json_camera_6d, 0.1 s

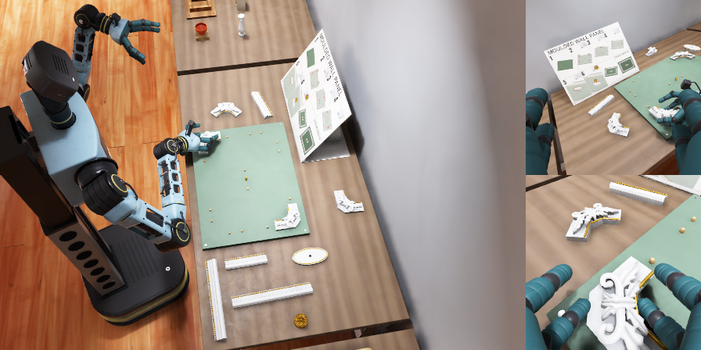R -219 -150 1770, 49 -29 82, 81 50 -31, 72, tips 19 -44 131, 19 44 131, -19 30 131, -19 -30 131. L -392 -456 1615, 92 37 13, -32 91 -28, 112, tips 19 66 131, 19 -66 131, -19 -66 131, -19 66 131. Base. Camera 1486, 1 -53 -85
{"right": {"position": [-0.219, -0.150, 1.770], "rotation": [0.320, -0.814, -0.485, 0.808, 0.501, -0.309], "gripper": 0.072, "thumb": [0.019, -0.044, 0.131], "index": [0.019, 0.044, 0.131], "middle": [-0.019, 0.030, 0.131], "ring": [-0.019, -0.030, 0.131]}, "left": {"position": [-0.392, -0.456, 1.615], "rotation": [0.219, -0.214, -0.952, -0.321, 0.906, -0.277], "gripper": 0.112, "thumb": [0.019, 0.066, 0.131], "index": [0.019, -0.066, 0.131], "middle": [-0.019, -0.066, 0.131], "ring": [-0.019, 0.066, 0.131]}, "base": [0.000, 0.000, 0.000]}

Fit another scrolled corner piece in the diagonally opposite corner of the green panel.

{"right": {"position": [-0.219, -0.146, 1.776], "rotation": [0.320, -0.814, -0.484, 0.808, 0.501, -0.309], "gripper": 0.072, "thumb": [0.019, -0.044, 0.132], "index": [0.019, 0.044, 0.131], "middle": [-0.019, 0.011, 0.126], "ring": [-0.019, -0.011, 0.126]}, "left": {"position": [-0.392, -0.456, 1.615], "rotation": [0.218, -0.213, -0.952, -0.320, 0.906, -0.276], "gripper": 0.112, "thumb": [0.019, 0.066, 0.131], "index": [0.019, -0.066, 0.131], "middle": [-0.019, -0.066, 0.131], "ring": [-0.019, 0.066, 0.131]}, "base": [0.000, 0.000, 0.000]}
